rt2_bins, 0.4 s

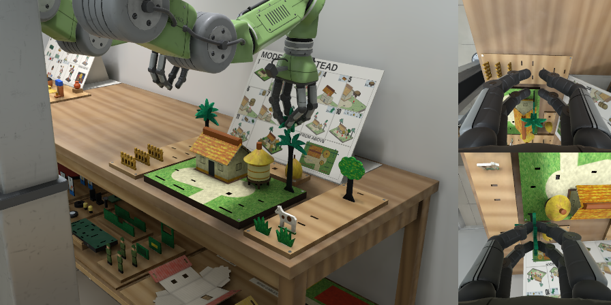R 471 -140 181, -1 6 -100, 0 100 6, 0, tips 18 -7 146, 18 8 146, -18 7 146, -18 -7 146. L 472 301 186, 0 0 -100, 100 0 0, 12, tips 18 14 147, 18 -14 147, -18 -14 147, -18 14 147. Base. Camera -409 -874 535, 64 68 -35, 73 -69 0

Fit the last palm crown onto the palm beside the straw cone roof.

0 129 128 124 128 128 128 255 128 128 128 128 128 128 128 128 128 128 128 128 128 128 128 128 128 128 231 128 128 128 128 128 128 128 128 128 128 128 128 128 128 128
